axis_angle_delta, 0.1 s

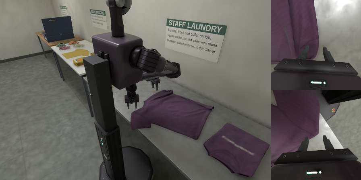R 163 56 894, 8 11 -99, -81 58 0, 49. L 524 147 885, 14 -2 -99, 10 100 0, 50. Base. Camera -429 -747 1693, 52 66 -54, 77 -64 -4

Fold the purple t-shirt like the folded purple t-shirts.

right position: -0.4 0.0 -2.7; rotation: -0.59 0.50 -0.63 1.2; gripper: 4.6
left position: -0.3 0.3 -2.5; rotation: 0.08 0.48 0.87 2.4; gripper: 4.6
base: 0.0 0.0 0.0
